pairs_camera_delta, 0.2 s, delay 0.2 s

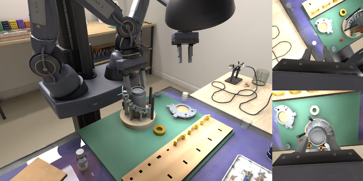R 2 -8 679, 17 93 32, -76 33 -56, 61. L 223 -138 803, 4 99 10, -100 5 -9, 35. Base. Camera 488, 0 -86 -51

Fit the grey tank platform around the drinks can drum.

R: position x=-21 y=-27 z=-39 rotation rx=-0.8 ry=-2.4 rz=-2.4 | L: position x=-6 y=+27 z=-44 rotation rx=+8.5 ry=-21.2 rz=-9.4 grip=+41 | base forward=+0 left=+0 turn_left=+0.0
